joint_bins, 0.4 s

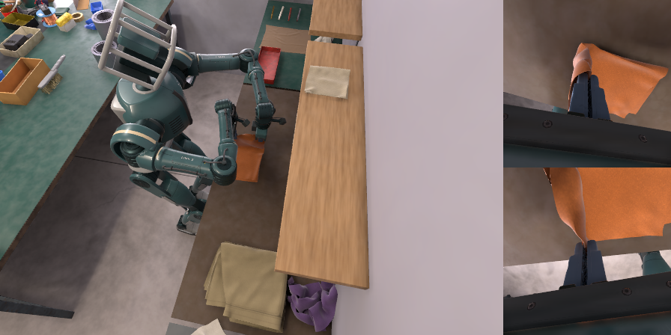R joints 86 6 -92 112 76 -86 106, 321 73 909, 14 10 -99, 3 -100 -10, 4. L joints 87 24 -91 95 88 -94 -107, 443 78 909, -6 9 -99, 3 -99 -10, 2. Torso joints 367. Base. Camera 535 -707 1929, -9 52 -85, 99 17 0

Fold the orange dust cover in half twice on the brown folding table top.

127 133 128 134 126 130 129 9 128 123 127 125 127 126 130 8 128 128 128 128
